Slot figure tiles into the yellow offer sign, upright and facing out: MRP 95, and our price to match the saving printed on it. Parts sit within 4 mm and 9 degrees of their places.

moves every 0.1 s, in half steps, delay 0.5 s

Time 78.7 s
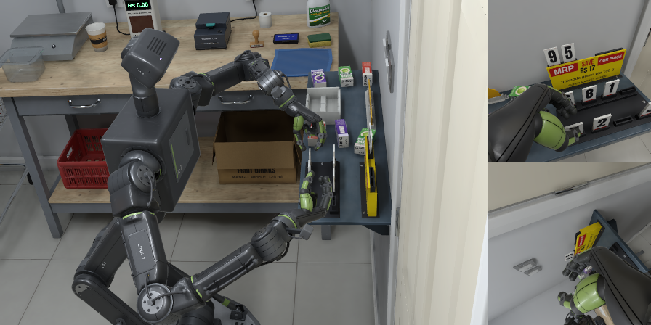C536 R522750565523447582569568525026t515526625i524568626m507567626r490540566l479539559e424789506 L524783644498588453400499503022t515471624i524435625m506434625r490460566l478460559e480760740

L499498498t500496500i500505500m500505500
L499496498
Lt500496500i500505500m500505500
Lt500496500i500505500m500505500
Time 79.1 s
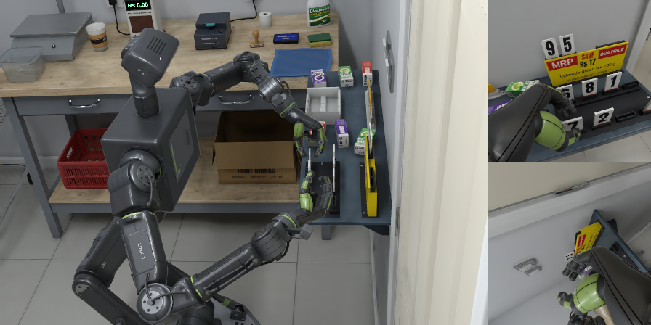C536 R522750565522447582569568525026t515526625i524568626m507567626r490540566l479539559e424789506 L524788644498588453400499503022t515471624i524435625m506434625r490460566l478460559e479761740

Li500505500m500505500
Lt500497500i500505500m500505500
Lt500496500i500505500m500505500
Lt500496500i500505500m500505500
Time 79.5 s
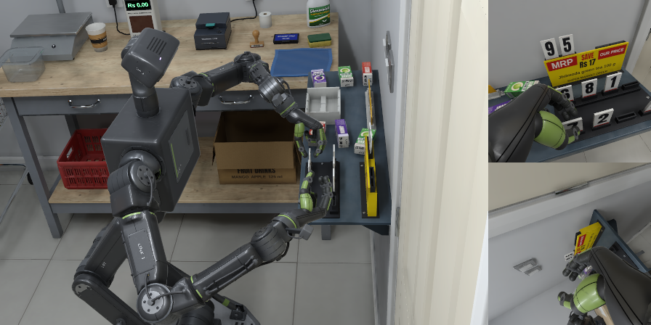C536 R522750565522447582569568525026t515526625i524568626m507567626r490541566l479539559e424789506 L524788644498588453400499503015t515468624i524439625m506439625r490460566l478460559e479761740

Lt500496500i500505500m500505500
L498496501t500498499i499501499m500501499
L498484501t501493498i499502499m499502498r500500499l501500499
L498466501t501489496i498503498m499504497r500500497l501500497
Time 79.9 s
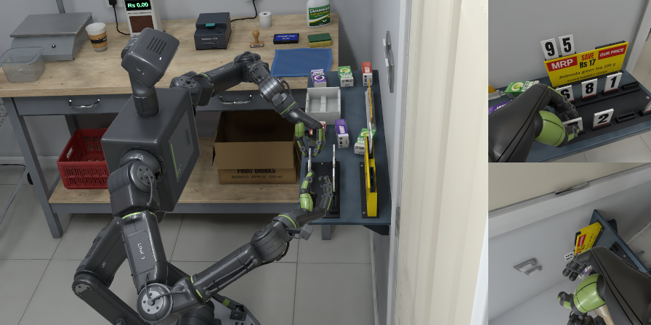C536 R522750565522447582569568525026t515526625i524568626m507567626r490541566l479539559e424789506 L524787644498588453400499503005t515465624i524444626m506444625r490460566l478460559e479761740

L497442499t501489496i499505498
L497424499t501489496i499506497m500506497r500500497
L500410496r500500497l500500498
L504404489t501490497i499506498l500500498
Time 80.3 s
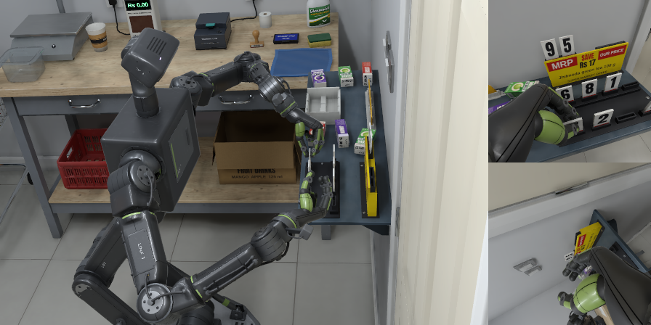C536 R522750565522447582569568525026t515526625i524568626m507567626r490540566l479539559e424789506 L524787644498588453400499503002t515464625i524448626m507447626r490460566l478460559e479761740

L522418466r500500497l500500498
L542446440r500499497l500499498
L556474423
L560492417i498505498r500499498l500499498e555490417
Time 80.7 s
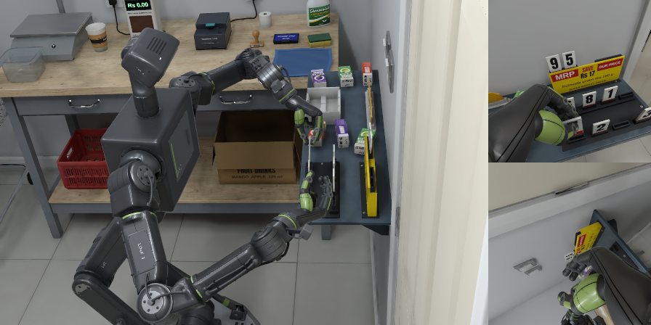C536 R522750565522447582569568525026t515526625i524568626m507567626r490541566l479539559e424789506 L524774644498588453400499503000t515462624i524448625m506447625r490460562l479460556e482757738

L561498415499500498500
L560498417
L561500419r499499499l500499499
L564500422
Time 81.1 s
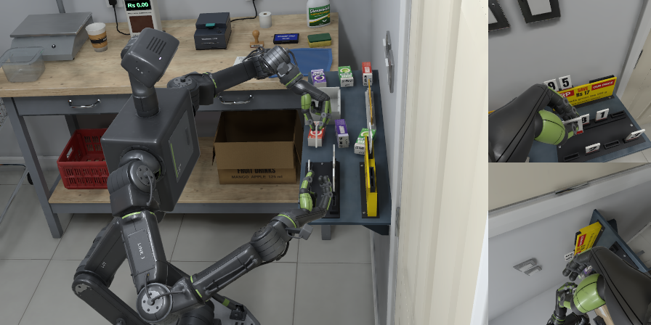C536 R522750565523447582569568525026t515526625i524568626m507567626r490540566l479539559e424789506 L531759635498588453400499503000t515462624i524448625m507447625r490460559l479460554e493752727

L569500437
L569502459r500499499l500500499
L559502481
L544502496
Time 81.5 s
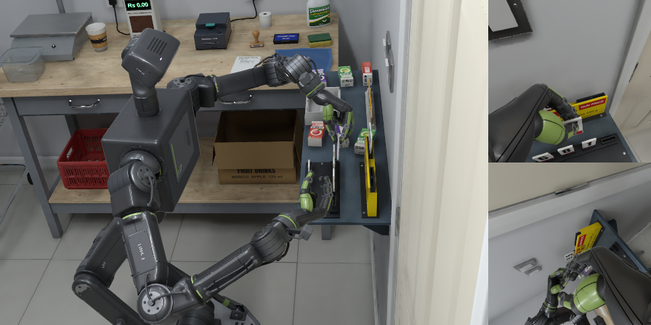C536 R522750565522447582569567525026t515526625i524568626m507567626r490540566l479539559e424789506 L544759616497589454400499504000t515462624i524448625m507447625r490459557l478459552e504751709

L523500503
hold
hold
hold
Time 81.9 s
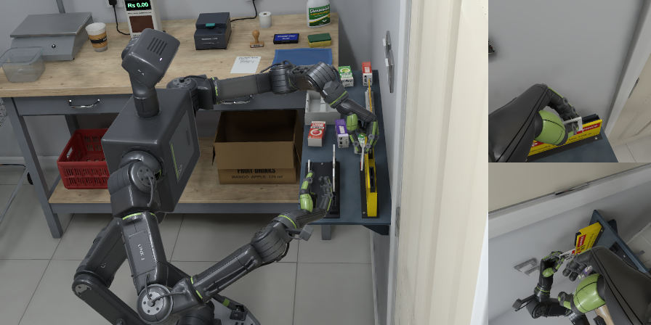C536 R522750565523447582569567525026t515526625i524568626m507567626r490541566l479539559e424789506 L559760604497589454400499504000t515462624i524448625m507447625r490458556l478458551e509750693

hold
hold
L498498505
hold
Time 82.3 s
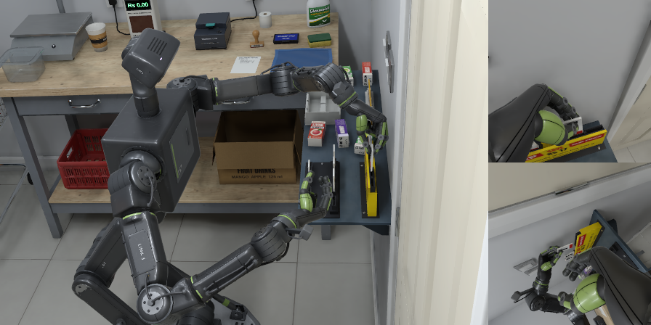C536 R522750565522447582569567525026t515526625i524568626m507567626r490540566l479539559e424789506 L563760604498588453400499504000t515462624i524448625m507447625r490458556l478458551e509749690

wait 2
L498500501499500498500e500494504
L498504501498500496500e500496504
L498508501e499508503
L499512503
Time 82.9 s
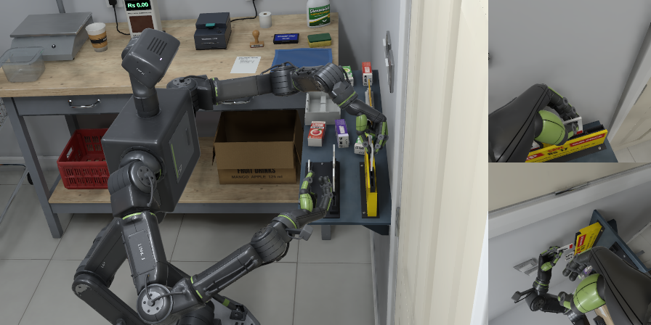C536 R522750565522447582569567525026t515526625i524568626m507567626r490540566l479539559e424789506 L563760604498588453400500503000t515462624i524448625m507447625r490458556l478458551e509750691

L499514503
L499518503
L496516502
L496514502
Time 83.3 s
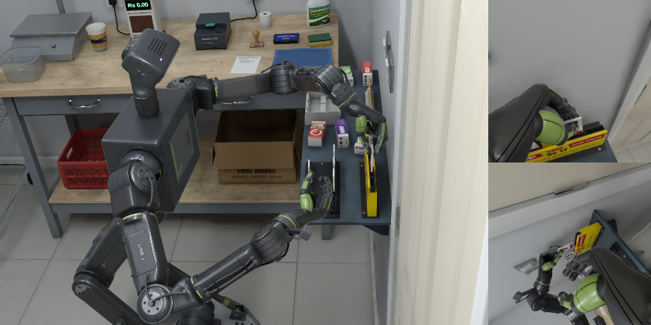C536 R522750565522447582569567525026t515526625i524568626m507567626r490540566l479539559e424789506 L563761604499588453400501503000t515462624i524448625m507447625r490458556l478458551e509749692

L499512503
L500510504
hold
hold
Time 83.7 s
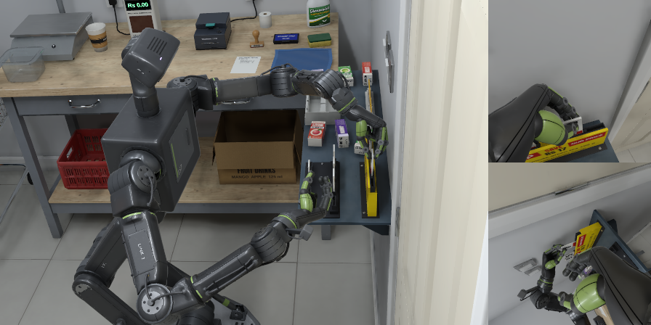C536 R522750565522447582569568525026t515526625i524568626m507567626r490540566l479539559e424789506 L564765604499588453400501503000t515462624i524448625m507447625r490458556l478458551e509752692

hold
Lt501494498i499502499m500503499
Lt501500500i500501500m500501500
Lt500502500i500498500m500498500
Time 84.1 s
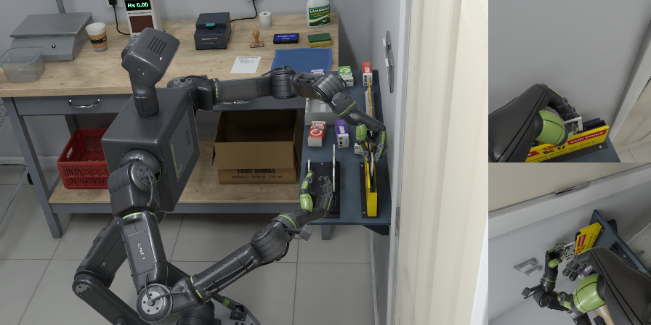C536 R522750565522447582569567525026t515526625i524568626m507567626r490540566l479539559e424789506 L564768604499588453400501504000t515462624i524448625m507447625r490458556l478458551e509753693

Lt500504500i500496500m500496500
Lt500510500i501488500m500488500r500501502l500501501
Li500488500r500503503l501503503
L498496501t500505500i500492500r500501506l500501504
Lr500501504l501501503
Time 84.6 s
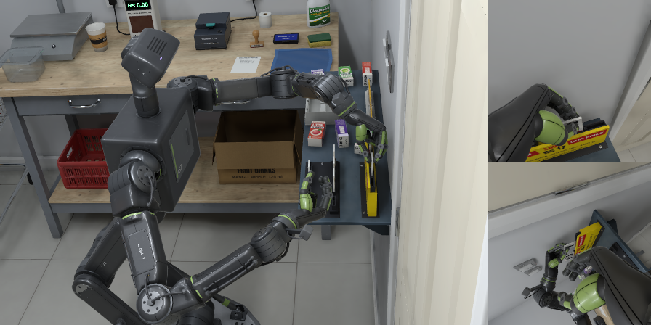C536 R522750565522447582569567525026t515526625i524568626m507567626r490540566l479539559e424789506 L564768604499588453400501503001t515463624i524447626m507446625r490458556l478458551e509754693

Lr500500503l501500506
Lr500500502
Lr500500502
Lr500500502
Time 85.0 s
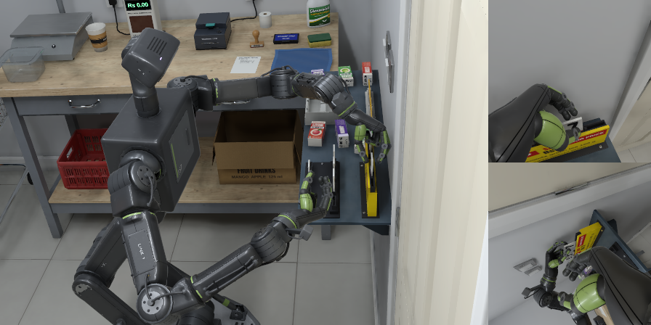C536 R522750565522447582569567525026t515526625i524568626m507567626r490540566l479539559e424789506 L564768604499588453400501503021t515472624i524436625m507436625r490460558l478460553e509754693

L497488503r500500502
L497472503r500500502
L492454508r500500502
L483440516502500499500
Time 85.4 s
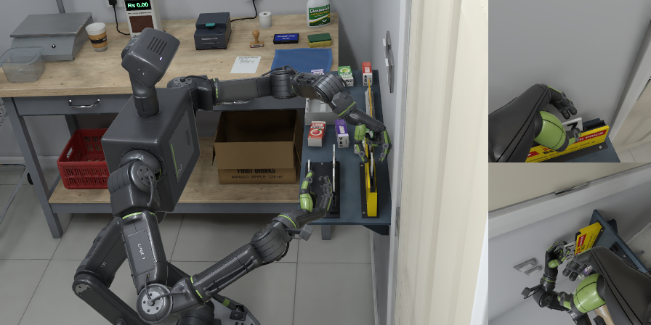C536 R522750565522447582569567525026t515526625i524568626m507567626r490540566l479539559e424789506 L564768604499588453400501503022t515472624i524435625m507434625r490460563l479461559e509753693

L466454532503500501500
L447490554504500500500e488494553
L435520566505500502500
L433530571507500501500
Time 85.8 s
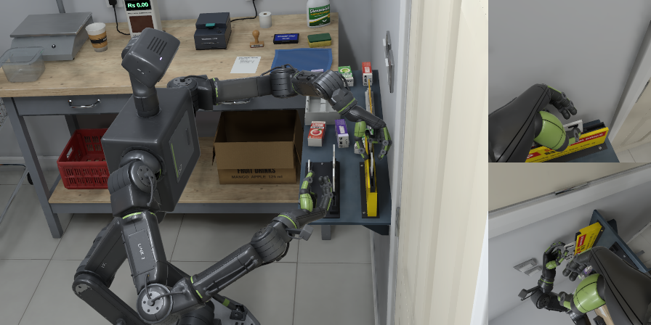C536 R522750565522447582569567525026t515526625i524568626m507567626r490540566l479539559e424789506 L563764604499588453400501503022t515472624i524435625m507434625r490460565l479460559e509752692

L437534565507502501500
L439540559505502502500
L453552547503500503500
L473566527
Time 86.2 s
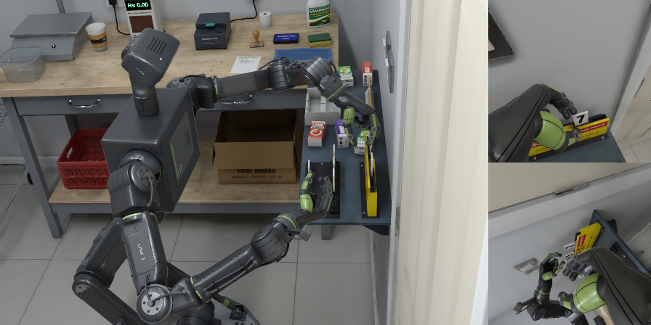C536 R522750565522447582569567525026t515526625i524568626m507567626r490540566l479539559e424789506 L555758612500589455400501503022t515472624i524435625m507434625r490460566l479460559e508748698

L489568509
L496560502
L499548503e491514510
L499536503e493512505
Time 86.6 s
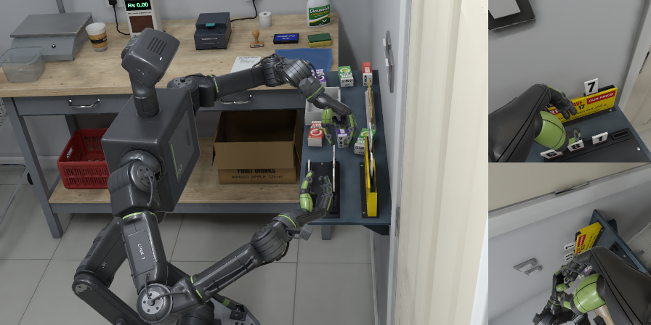C536 R522750565522447582569568525026t515526625i524568626m507567626r490540566l479539559e424789506 L542766625499591458400500503022t515472624i524435625m507434625r490460566l479460559e502753713

L498522501e496510502
hold
hold
hold
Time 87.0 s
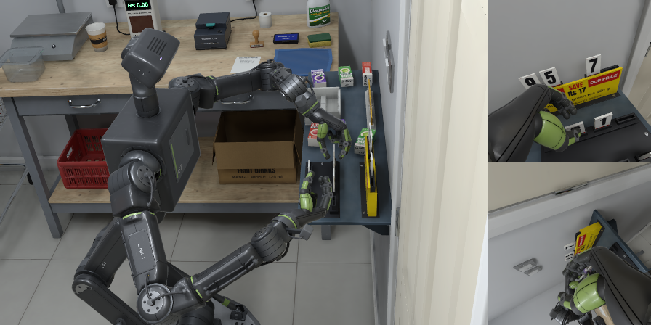C536 R522750565523447582569568525026t515526625i524568626m507567626r490540566l479539559e424789506 L540780627498591459400499503022t515472624i524435625m507434625r490460566l479460559e498760719

hold
hold
hold
hold
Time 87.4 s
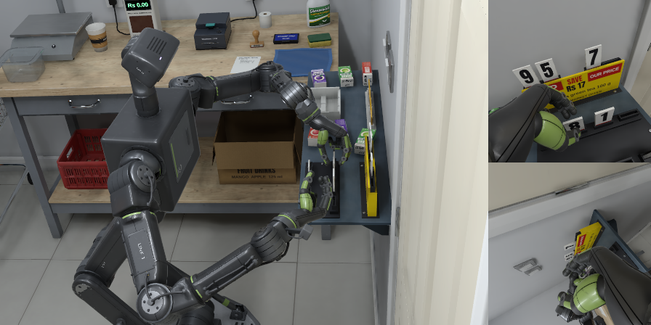C536 R522750565522447582569567525026t515526625i524568626m507567626r490540566l479539559e424789506 L540785627498591459400500503022t515472624i524435625m507434625r490460566l479460559e497762720

L497498499t500496500i500505500m500505500
L499500498
Lt500496500i500506500m500505500
Lt500496500i500506500m500506500
Lt500496500i500506500m500506500
Lt500496500i500506500m500506500
Lt500496500i500506500m500506500
Lt500496500m500505500
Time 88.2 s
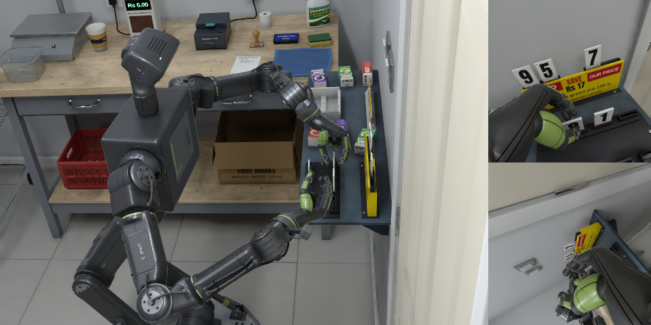C536 R522750565522447582569568525026t515526625i524568626m507567626r490540566l479539559e424789506 L540785627498591459400500503015t515469624i524439626m507438625r490460566l479460559e497762720

Lt500499500m499502499
L498496501t500495498i499503498m499502498r500500499
L498484501t501491497i498504498m499504497r500500497l500500498
L498468501t501488496i498505498m500505498
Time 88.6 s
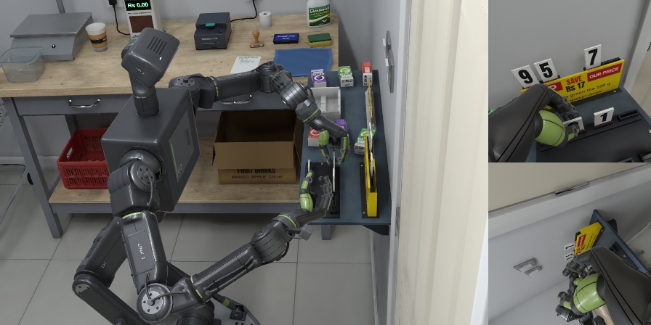C536 R522750565522447582569567525026t515526625i524568626m507567626r490540566l479539559e424789506 L540785627498591459400500503004t515464624i524446626m507445626r490460566l479460559e497762720

L498448501m500505498r500500497l501500497
L498432501i499506498m500506498r500500497
L498418496r500500497l501500498
L503410486r500500497l500500498
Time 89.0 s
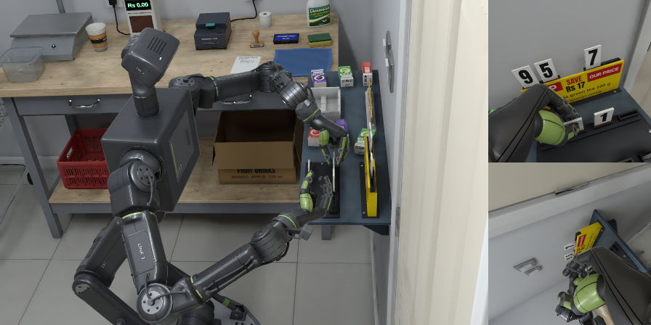C536 R522750565522447582569568525026t515526625i524568626m507567626r490540566l479539559e424789506 L540784627498591459400499503001t515464624i524448626m506447625r490460566l479460559e497762720

L511426460
L521450432t501489496m499505497r500499497l500500498
L528476414e533474416
L532490408r500499498l500499498e525478413
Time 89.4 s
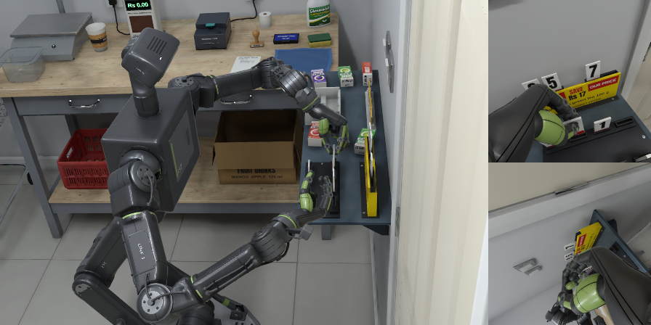C536 R522750565522447582569567525026t515526625i524568626m507567626r490540566l479539559e424789506 L540773627498591459400500503000t515463624i524448626m507448626r490460562l479460556e499757718

L533498409
L535500415
L546500436499500498500r499499499l500499499
L556502458
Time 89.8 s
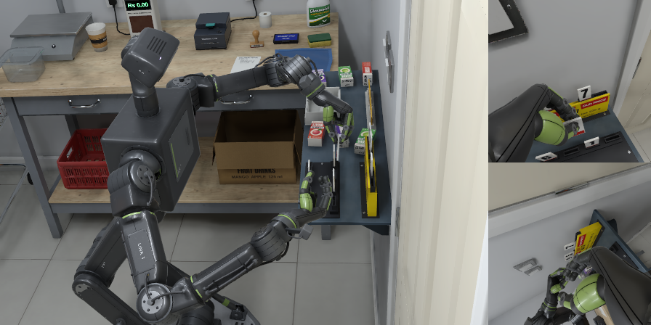C536 R522750565523447582569568525026t515526625i524568626m507567626r490541566l479539559e424789506 L544759616498591459400499504000t515463624i524448626m507448625r490460559l479460554e505750707

L553502481
L540500496r500499499l500499499
L519498503
L503498503
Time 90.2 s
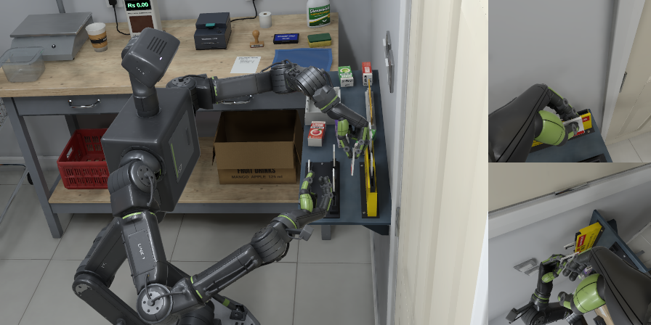C536 R522750565522447582569567525026t515526625i524568626m507567626r490540566l479539559e424789506 L552759597498591460400499504000t515463624i524448626m507448625r490459557l479459552e510746688

hold
hold
hold
hold
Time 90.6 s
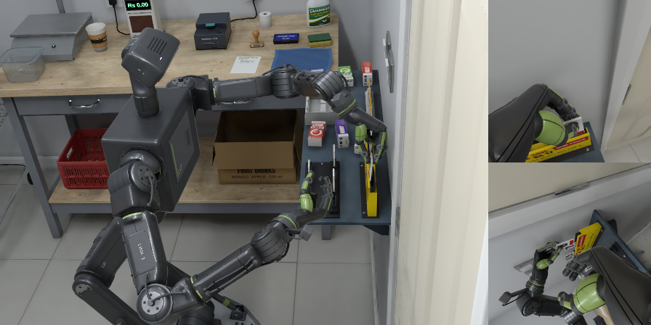C536 R522750565522447582569568525026t515526625i524568626m507567626r490540566l479539559e424789506 L562760592498591460400499504000t515463624i524448626m507448625r490458556l478458551e510745679

L498498505
L498498505
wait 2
L501502502498500496500
L502506499498500495500
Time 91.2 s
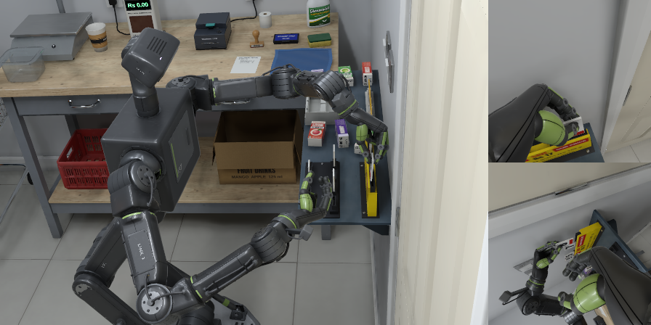C536 R522750565522447582569567525026t515526625i524568626m507567626r490540566l479539559e424789506 L562760592498591459400500504000t515463624i524448626m507448625r490458556l478458551e510745679

L501506502
L499502503
L499504503
L497510503
L497514503
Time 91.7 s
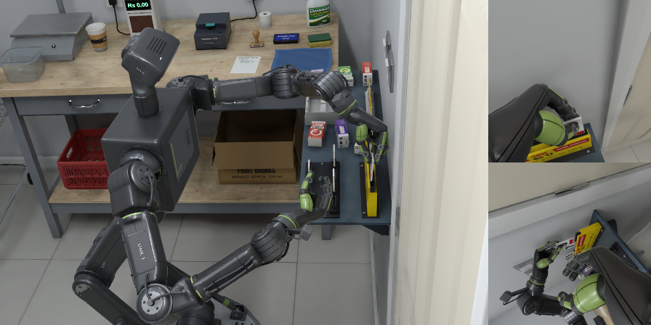C536 R522750565522447582569567525026t515526625i524568626m507567626r490540566l479539559e424789506 L562760592499591459400501504000t515463624i524448626m507448625r490458556l478458551e510746679

L499516503
L499516503
L499516503
L497512503
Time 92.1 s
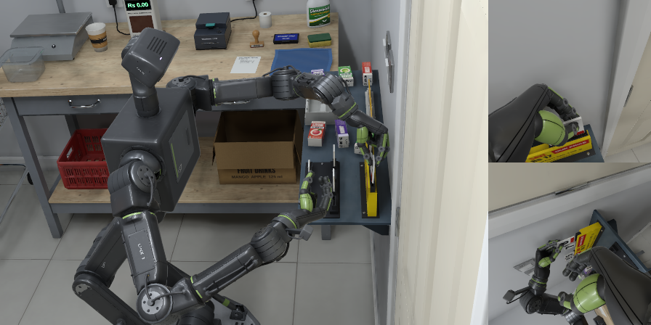C536 R522750565522447582569567525026t515526625i524568626m507567626r490540566l479539559e424789506 L563762592500591459400502504000t515463624i524448626m507448625r490458556l478458551e510747680

L497508503
L499504503
hold
hold
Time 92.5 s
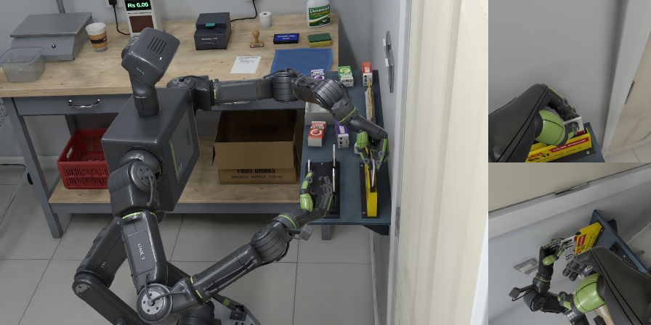C536 R522750565522447582569567525026t515526625i524568626m507567626r490540566l479539559e424789506 L563766592500591459400502504000t515463624i524448626m507448625r490458556l478458551e510749680

L497498503t500492497i499504498m499504498r500499500
Lt500497499i500501499m500501499
Lt500501500i500499500m500499500r500501500
L499494503t500503500i500497500m500497500r500501500
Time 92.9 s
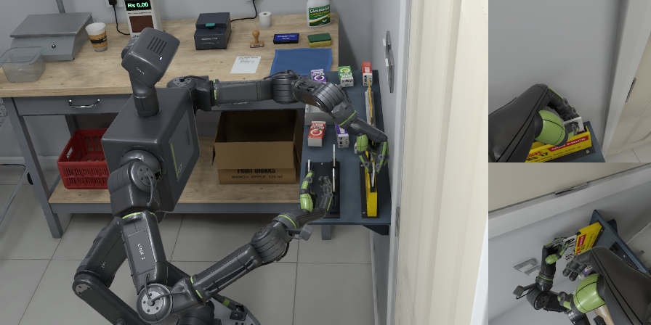C536 R522750565522447582569567525026t515526625i524568626m507567626r490540566l479539559e424789506 L563768592500591458400502504000t515463624i524448626m507448625r490458556l478458551e510751681

L499478503t500505500i500495500m500495500e501482497
L495458504t500511500i500485500m500488500r500501504l501502502
L487440515t500507500i500489500l501503504
L476434530t500503500m500493500r500501507l500502504
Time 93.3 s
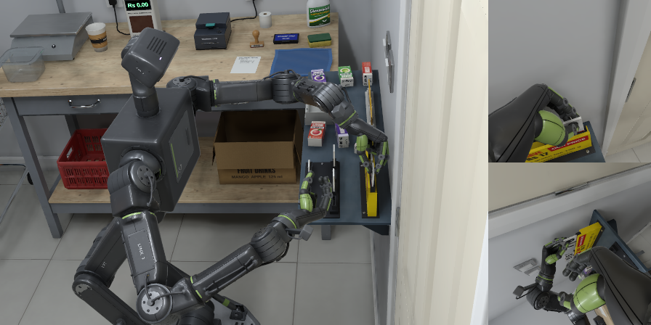C536 R522750565522447582569567525026t515526625i524568626m507567626r490540566l479539559e424789506 L563768592500591459400502504000t515463624i524448625m506448625r490457556l478458551e510751681

L459452557
L447482578r500500504l500500502
L440498587r500500502
L438502588r500500502l501500502e480512589
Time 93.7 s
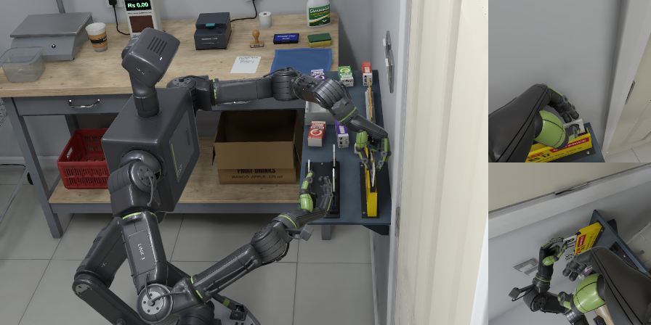C536 R522750565522447582569568525026t515526625i524568626m507567626r490540566l479539559e424789506 L563764593500591459400502503012t515469624i524442625m506442625r490459557l478458551e510747681

L435502587r500500502e474506590
L436500584l500500502
L436500584l500500502
L437500586
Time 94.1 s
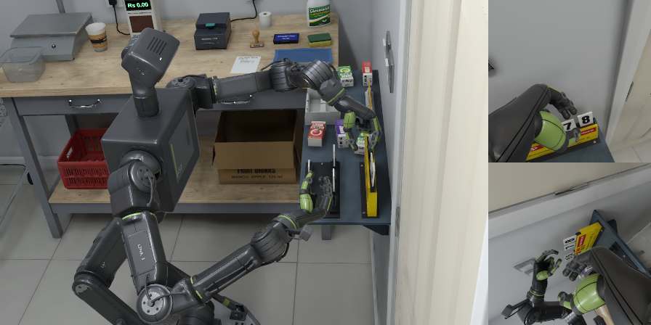C536 R522750565522447582569567525026t515526625i524568626m507567626r490540566l479539559e424789506 L555754603501591458400502503022t515472624i524435625m506435625r490460563l478460555e509745690

L437500586
L437500586
L441500580l500501501
L446500572
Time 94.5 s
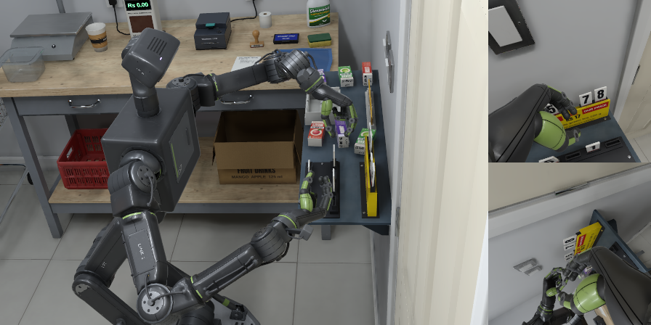C536 R522750565522447582569568525026t515526625i524568626m507567626r490540566l479539559e424789506 L542755621501591458400503503022t515472624i524435625m506435625r490460566l479460558e504747709

L459500555
L470500537
L484500518
hold
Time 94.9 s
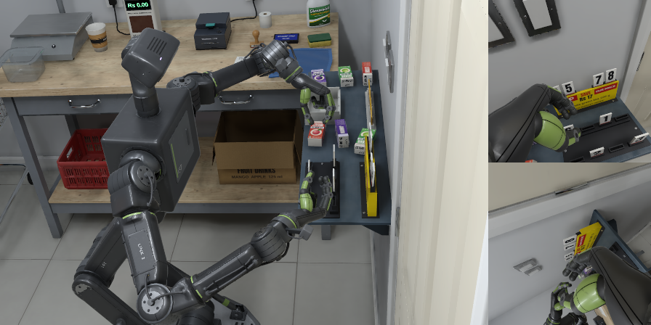C536 R522750565522447582569568525026t515526625i524568626m507567626r490540566l479539559e424789506 L529755639501591458400503503022t515472624i524435625m506435625r490460566l478460559e494748727

hold
hold
hold
hold
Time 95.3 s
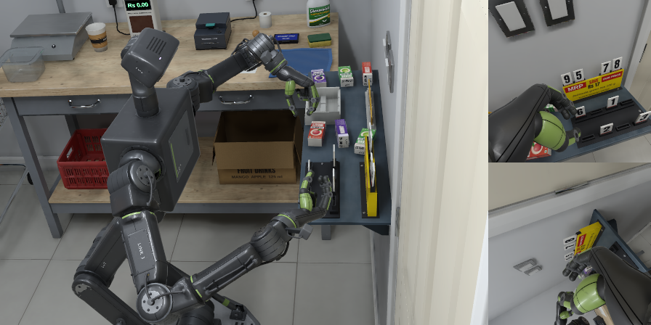C536 R522750565522447582569567525026t515526625i524568626m507567626r490540566l479539559e424789506 L520755651501591458400502503022t515472624i524435625m506435625r490460566l478461560e482749739

L497496499
hold
hold
hold
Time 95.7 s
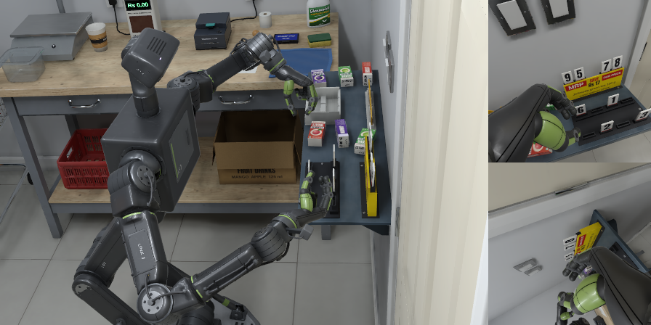C536 R522750565522447582569568525026t515526625i524568626m507567626r490540566l479539559e424789506 L519755652500591458400502504022t515472624i524435625m506435625r490460566l478461560e482749739

hold
hold
hold
hold
hold
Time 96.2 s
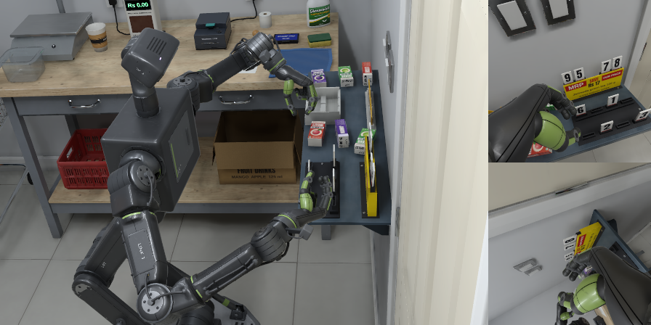C536 R522750565522447582569568525026t515526625i524568626m507567626r490540566l479539559e424789506 L519755652500591458400502504022t515472624i524435625m506435625r490460566l478461560e482749739

hold
hold
hold
hold
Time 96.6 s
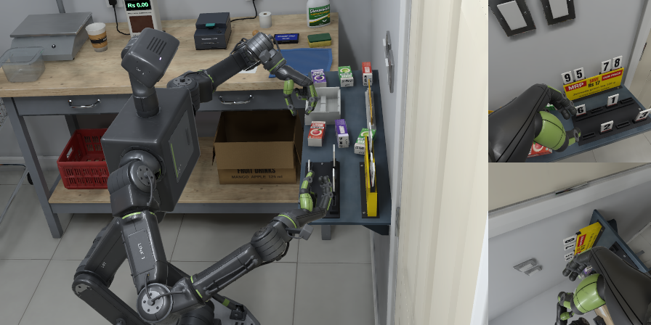C536 R522750565522447582569568525026t515526625i524568626m507567626r490540566l479539559e424789506 L519755652500591458400502504022t515472624i524435625m506435625r490460566l478461560e482749739

hold
hold
hold
hold
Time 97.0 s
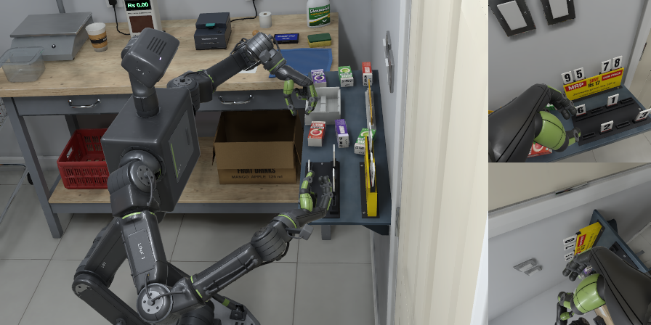C536 R522750565522447582569568525026t515526625i524568626m507567626r490540566l479539559e424789506 L519755652500591458400502504022t515472624i524435625m506435625r490460566l478461560e482749739

done
